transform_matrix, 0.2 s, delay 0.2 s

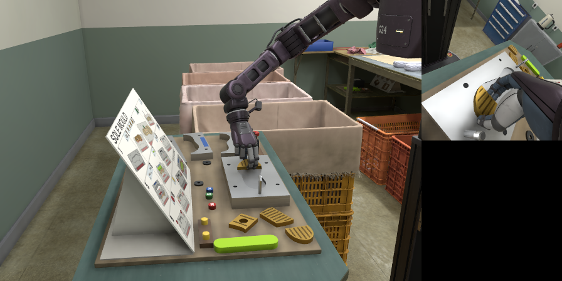R 373 -220 50, -2 -11 -99, -14 98 -10, 37, tips 13 13 104, 20 64 105, 6 61 105, -9 36 47, -18 35 43. Base. Camera 607 784 483, -12 -93 -34, -99 13 -2
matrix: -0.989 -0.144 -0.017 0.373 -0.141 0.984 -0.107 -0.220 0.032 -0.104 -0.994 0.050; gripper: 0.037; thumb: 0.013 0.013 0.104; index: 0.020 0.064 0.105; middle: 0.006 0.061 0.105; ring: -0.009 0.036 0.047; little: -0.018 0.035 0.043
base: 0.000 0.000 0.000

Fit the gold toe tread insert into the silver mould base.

matrix: -0.990 -0.143 -0.016 0.374 -0.141 0.984 -0.108 -0.221 0.032 -0.104 -0.994 0.050; gripper: 0.024; thumb: 0.013 0.012 0.104
